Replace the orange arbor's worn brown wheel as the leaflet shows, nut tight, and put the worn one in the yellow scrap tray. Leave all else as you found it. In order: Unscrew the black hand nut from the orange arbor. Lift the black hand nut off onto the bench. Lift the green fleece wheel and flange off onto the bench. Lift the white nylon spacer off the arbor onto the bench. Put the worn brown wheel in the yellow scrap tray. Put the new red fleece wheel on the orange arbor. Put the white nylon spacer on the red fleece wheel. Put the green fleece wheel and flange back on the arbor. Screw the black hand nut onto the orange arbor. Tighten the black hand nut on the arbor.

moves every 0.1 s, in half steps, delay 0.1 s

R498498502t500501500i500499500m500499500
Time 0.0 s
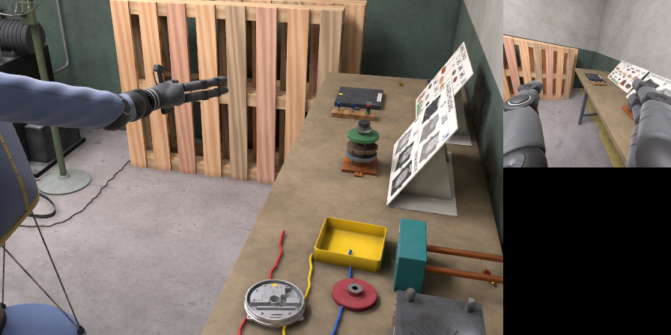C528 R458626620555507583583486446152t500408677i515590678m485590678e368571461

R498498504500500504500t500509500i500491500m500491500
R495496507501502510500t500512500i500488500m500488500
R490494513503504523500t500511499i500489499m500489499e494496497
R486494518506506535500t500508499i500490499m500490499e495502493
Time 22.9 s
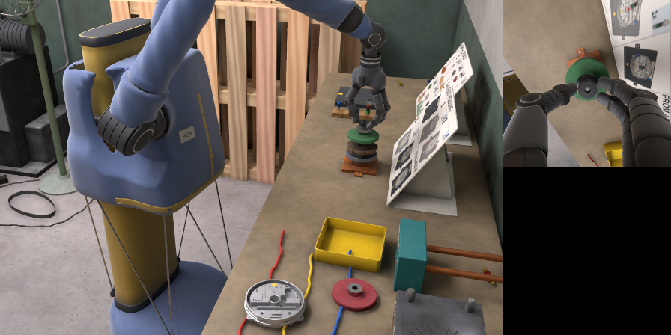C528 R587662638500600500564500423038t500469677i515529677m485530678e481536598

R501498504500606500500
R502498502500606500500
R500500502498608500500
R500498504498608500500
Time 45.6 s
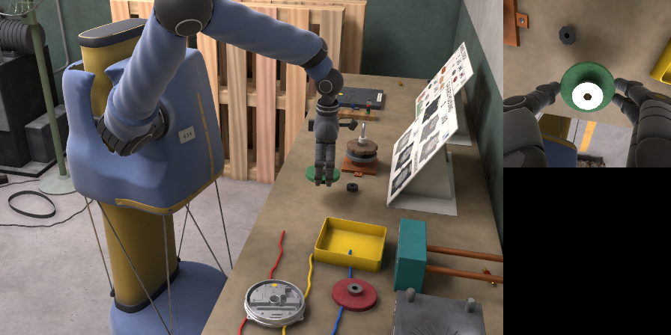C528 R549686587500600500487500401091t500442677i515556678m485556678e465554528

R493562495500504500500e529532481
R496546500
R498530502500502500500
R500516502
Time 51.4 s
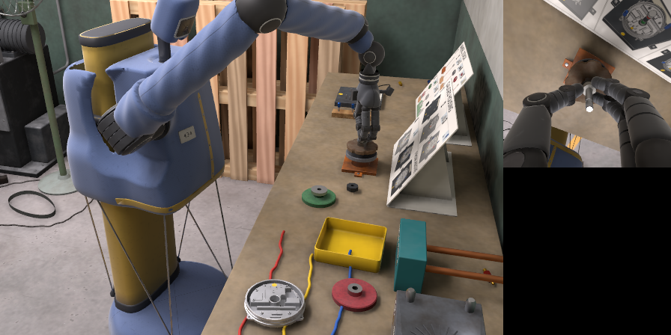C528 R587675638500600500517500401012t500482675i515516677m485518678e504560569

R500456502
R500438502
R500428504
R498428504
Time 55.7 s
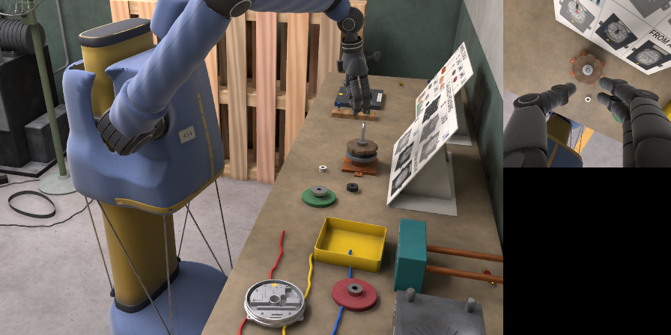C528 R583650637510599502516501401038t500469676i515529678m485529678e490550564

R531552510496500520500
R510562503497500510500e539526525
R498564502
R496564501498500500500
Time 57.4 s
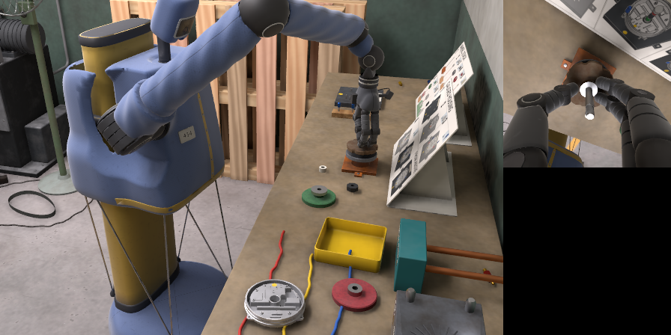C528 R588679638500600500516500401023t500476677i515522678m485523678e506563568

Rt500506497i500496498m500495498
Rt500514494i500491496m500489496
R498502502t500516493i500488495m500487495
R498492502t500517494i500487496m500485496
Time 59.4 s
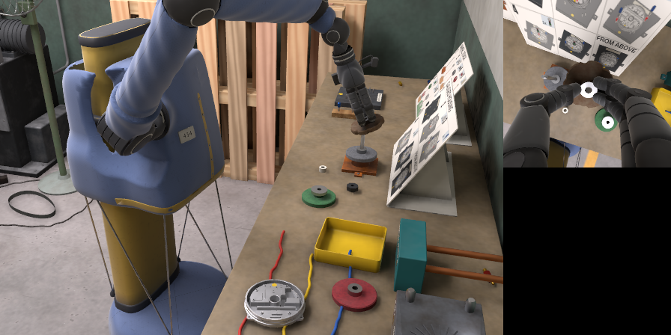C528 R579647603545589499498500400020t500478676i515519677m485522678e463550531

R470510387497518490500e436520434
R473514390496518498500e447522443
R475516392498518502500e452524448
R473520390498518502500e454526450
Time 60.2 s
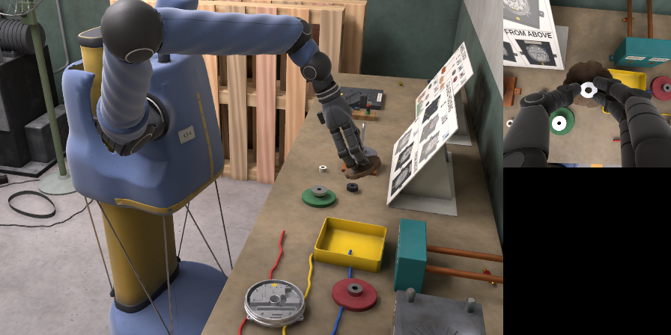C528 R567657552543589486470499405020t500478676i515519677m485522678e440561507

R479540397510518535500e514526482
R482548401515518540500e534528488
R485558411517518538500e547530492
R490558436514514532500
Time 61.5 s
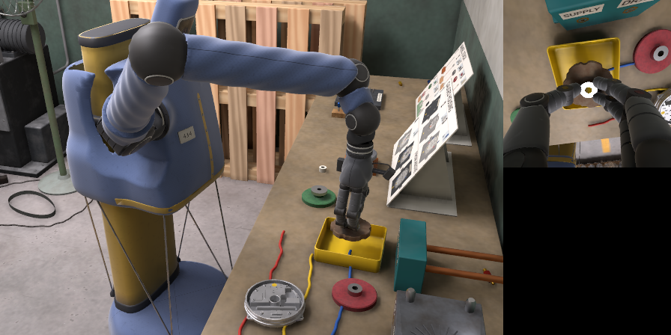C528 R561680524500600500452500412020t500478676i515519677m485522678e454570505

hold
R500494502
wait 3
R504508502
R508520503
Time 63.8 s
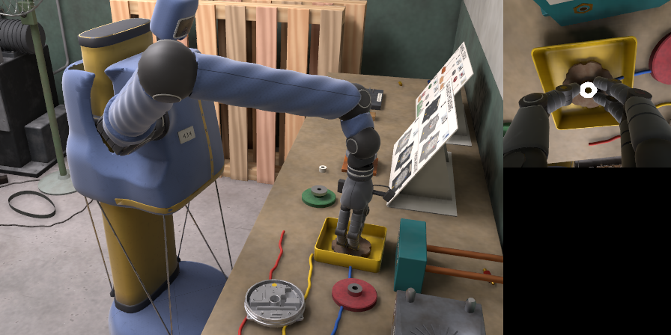C528 R562694524500600500453500412023t500476676i515521678m485523678e459578502

R498472502498500498500t500497500i500504500m500504500e493486507
R496450498497504496500i500504500
R495434489493508489500t500498500i500504500
R491438459486514480500t500498500m500501500
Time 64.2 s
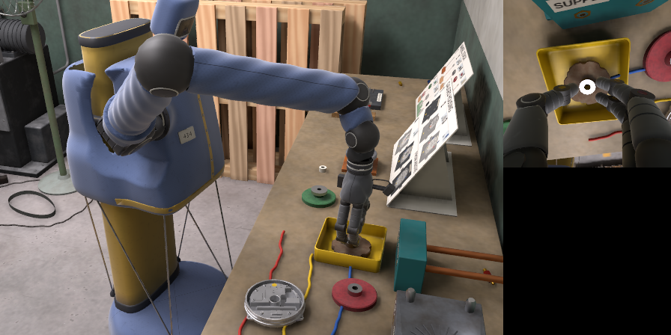C528 R562686523503600498451500413031t500473676i515525678m485527678e453573503

R485450426479520471500
R480466405478522465500e400510457
R479480397478522463500e399528451
R483494397480524465500e415564437
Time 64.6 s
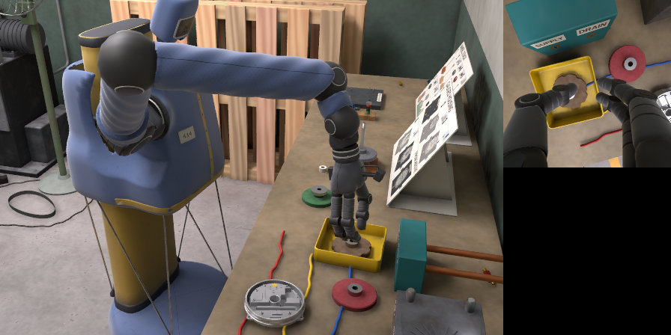C528 R559677505524596482438501421034t500471676i515528678m485528678e433574494

R484508401485522472500e433574439
R488520418496518487500
R491524444506514501500
R497520471507510507500
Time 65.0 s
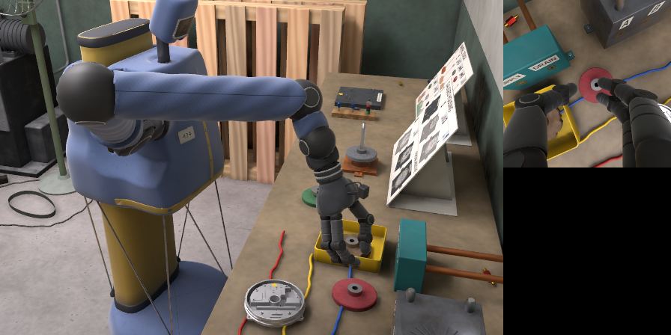C528 R557680484534590473428506431034t500471676i515528678m485528678e424585486

R498514488505506507500
R498506500
hold
hold
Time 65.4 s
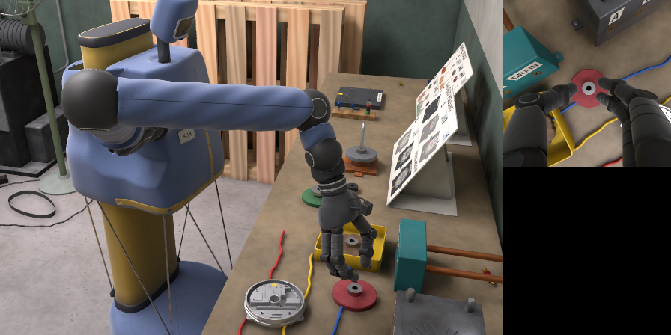C528 R556683481529592475425506434034t500471676i515528678m485528678e426586485

hold
hold
hold
R500502500504502502500t500490500i500509500m500509500
R502508498509504509500t500482500i500518500m500518500
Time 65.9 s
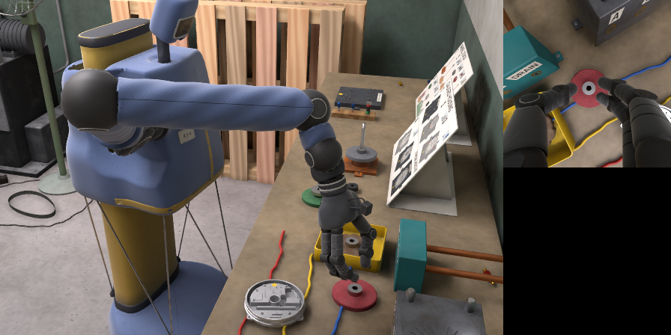C528 R556683481529592475425506434035t500471676i515528678m485528678e426586485

R504516499516506516500t500476500i500524500m500524500
R504522499522508521500t500474500i500527500m500527500
R502524496523510525500t500478500i500522500m500522500
R502526496523510527500t500487500e578506518
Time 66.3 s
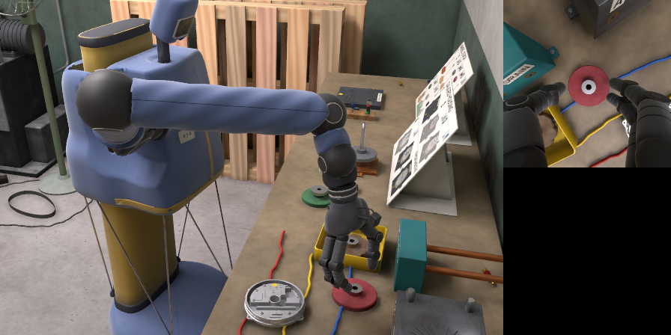C528 R557688481516598487421505439092t500442676i515556678m485556678e438587487

R504524499519508523500e570508517
R502522502514506516500e555514511
R498524502507504509500
R500526502
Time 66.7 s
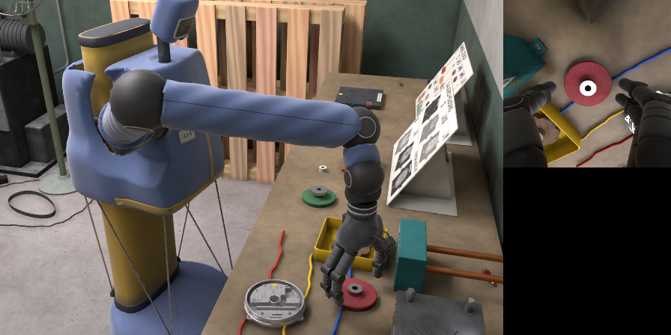C528 R557694480501600500417500444109t500433676i515565678m485565678e449589490

R500518502
R500510502
R500504504
hold
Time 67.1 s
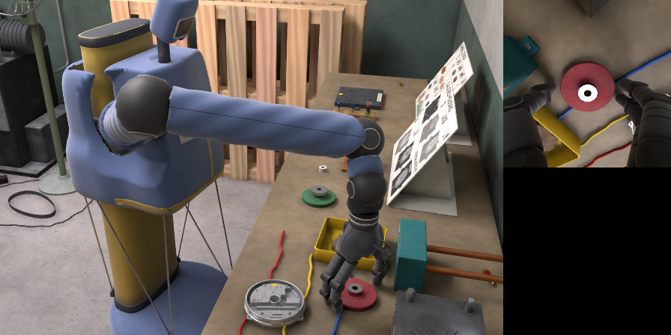C528 R557699480500600500417500445109t500433676i515565678m485565678e450591489

hold
R498498502
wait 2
Rt500509500i500495500m500496500
Rt500515500i500488500m500488500
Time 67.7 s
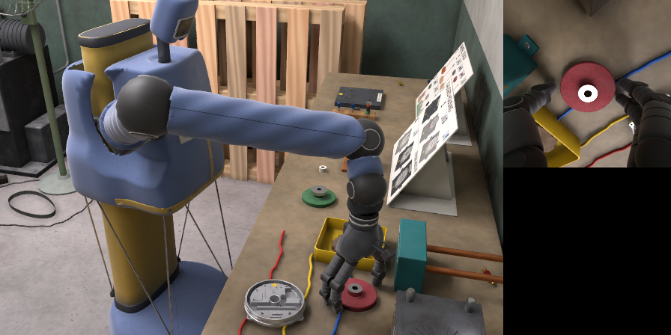C528 R557699480500600500417500445107t500435676i515564678m485565678e450591489

Ri500488500m500488500
Rt500495500i500497500m500496500
Rt500501500i500496500m500497500
Rt500511500i500490500m500491500
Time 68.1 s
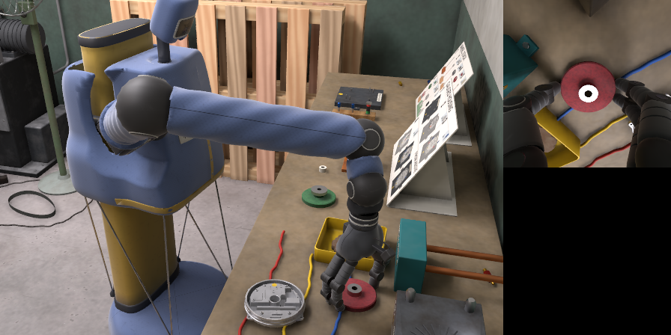C528 R557699480500600500417500445096t500440677i515558678m485559678e449591489

Rt500519499i500485500m500485500
R500488502
R500476502498498498500t500520498i500481499m500482499
R497452506493494491500t500521498m500482499
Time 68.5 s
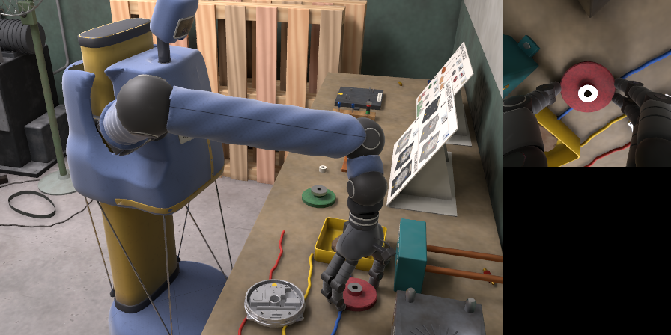C528 R557697480500600499417500444091t500443677i515556678m485557678e449590489

R496430514486490482500
R499406526477486475500e428464499
R501394540472484468500e419460502
R507394559470482466500e421466502
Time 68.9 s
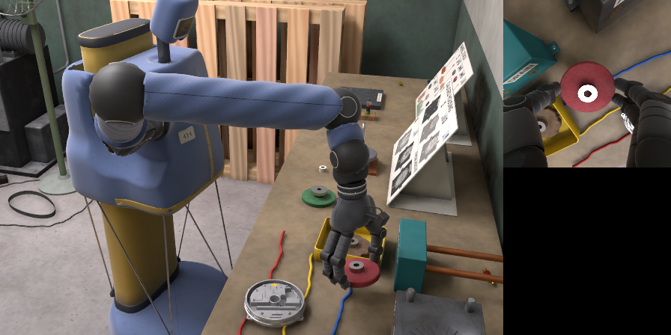C528 R557678485519597484424505436091t500443677i515555678m485557678e433582490

R509402572470480466500e433472506
R512412582477480475500
R513418590486482484500
R518426597493482493500
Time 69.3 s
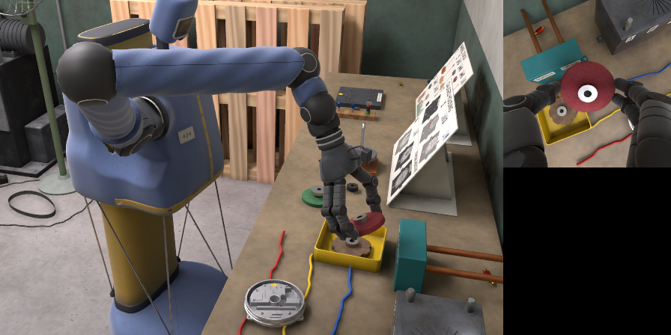C528 R561658502541587472435506424091t500443677i515555678m485557678e424574493

R518434601498480500500e516460532
R519440605500480502500e522458537
R519444609500480502500e526464535
R521452609500480502500e530470534
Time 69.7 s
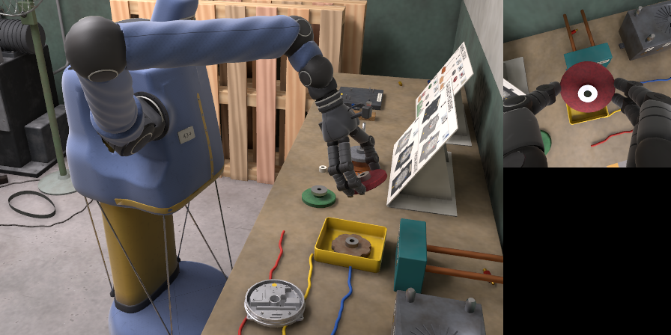C528 R565645525545586476447504415091t500443677i515555678m485557678e428564502

R522456612502480502500e532470534
R520464615502480502500e534472534
R520468617502480502500e534476532
R522472618502480500500e536480533
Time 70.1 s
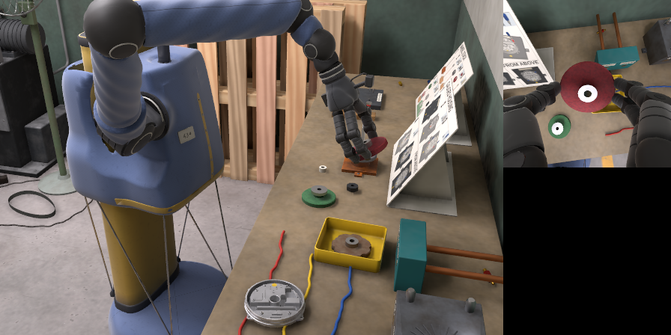C528 R570637550546587483461503408091t500443677i515555678m485557678e436556511

R522476616502480500500e538480533
R522482616500478500500e542482535
R522486618500478500500e544486536
R523490620502480500500e546490536
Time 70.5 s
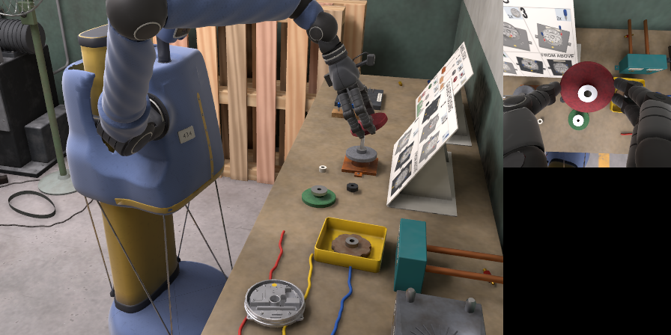C528 R575633576548587490476503403091t500443677i515555678m485557678e446550521

R523494620502480500500e548490536
R522500618502480498500e550494536
R521506620502480500500e556496539
R522512618501478510500e570496555
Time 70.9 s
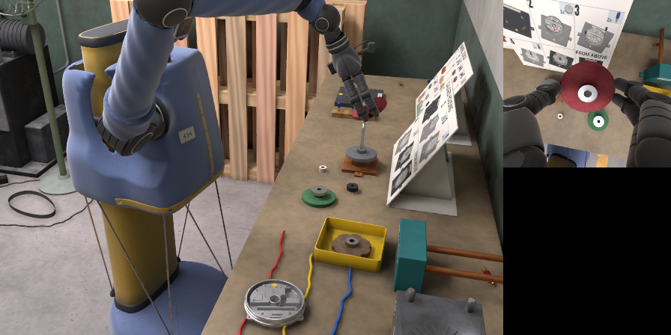C528 R580633602549587498490503401091t500443677i515555678m485557678e458547532

R524520616501478522500e584496571
R527532610500480532500e601508583
R524540602497482538500e611518592
R521554587495482540500e609524600
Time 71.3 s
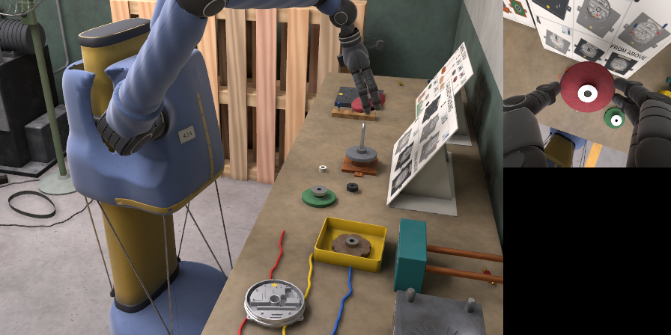C528 R585641627527596503505502400091t500443677i515555678m485557678e479548552

R517564573493484537500
R510562548494486530500
R505550525497490522500
R499534508498494514500
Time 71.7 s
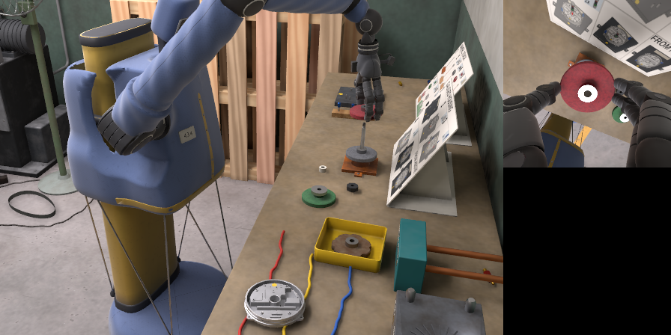C528 R587655637503600501516500401091t500443677i515555678m485556678e495552570

R500520504
R498508504498500502500
hold
R500498502
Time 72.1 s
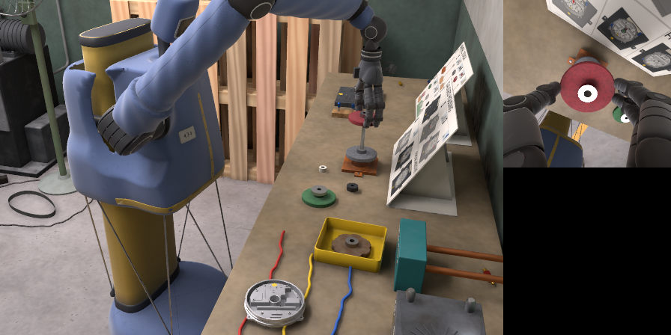C528 R587658638500600500517500401091t500443677i515555678m485556678e498553572

hold
R500498502
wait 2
R498504504
R500508504
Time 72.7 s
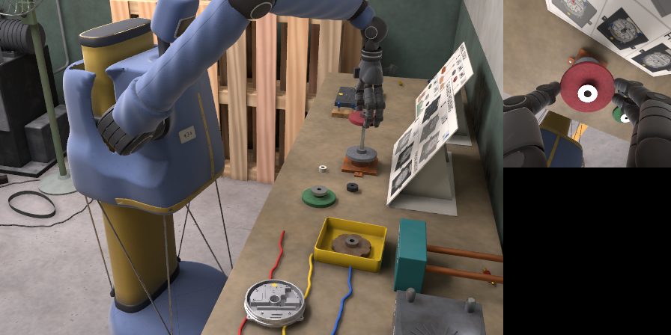C528 R588658638500600500517500401091t500443677i515555678m485556678e498554572

R500508502
R500508502
R498508504
R498508504
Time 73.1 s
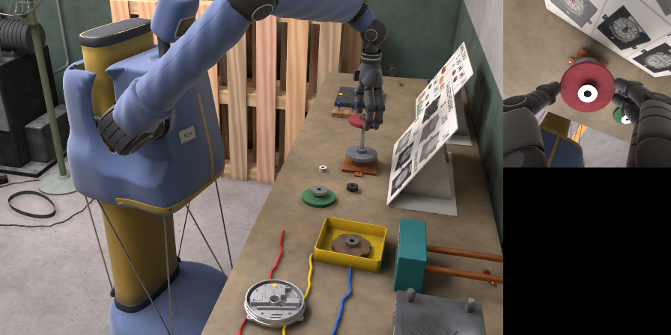C528 R588660638500600500517500401091t500443677i515555678m485556678e499555571

R500508502
R500508502
R498506502
R498506502
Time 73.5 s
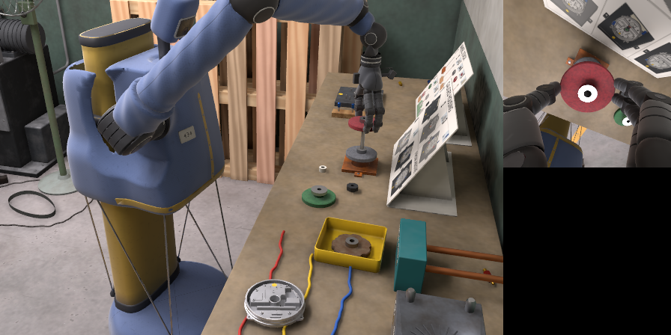C528 R588663638500600500517500401091t500443677i515555678m485556678e500556571

R500508504
R500508504
R500508502
R500506502
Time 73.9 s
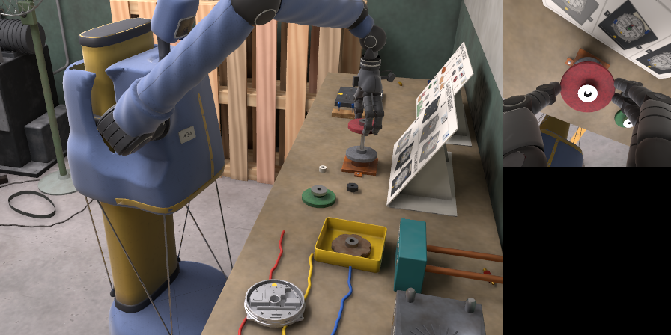C528 R588665638500600500517500401091t500443677i515555678m485557678e501557570

hold
hold
R498510502
R498526502
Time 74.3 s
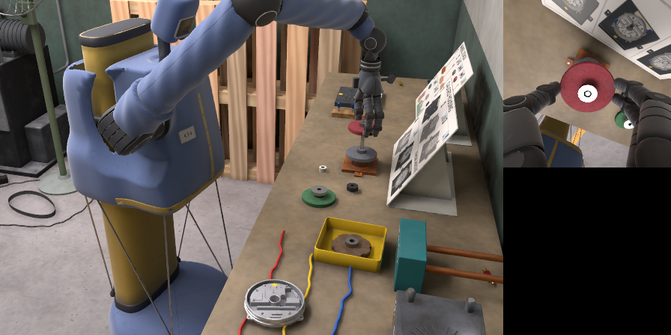C528 R588666638500600500517500401091t500443677i515555678m485557678e501558570

R500538502
R500542504
R498542504
R498538504
